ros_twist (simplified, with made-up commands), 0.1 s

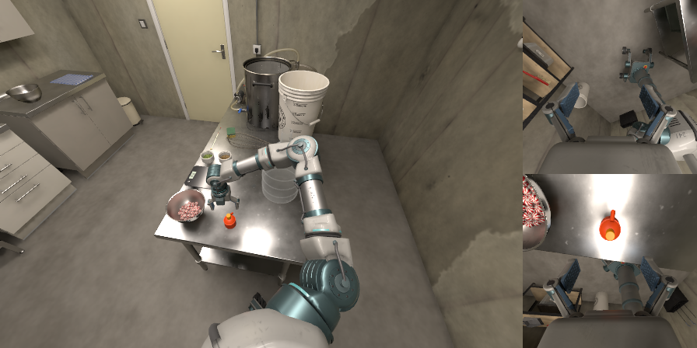R 495 -237 177, 0 0 -100, -65 -76 1, 96. L 450 430 583, 0 0 -100, 0 -100 0, 96. Base. Head -43 48. Camera 56 -52 908, 49 -45 -75, -68 -74 0

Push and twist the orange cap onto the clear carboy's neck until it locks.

right_twist: {linear: {x: -0.001, y: -0.023, z: -0.136}, angular: {x: 0.00, y: 0.00, z: 0.00}}
right_gripper: {position: 0.096}
left_twist: {linear: {x: 0.000, y: 0.000, z: 0.000}, angular: {x: 0.00, y: 0.00, z: 0.00}}
left_gripper: {position: 0.096}
cmd_vel: {linear: {x: 0.000, y: 0.000}, angular: {z: 0.00}}
head: {pan: 0.00, tilt: 0.00}
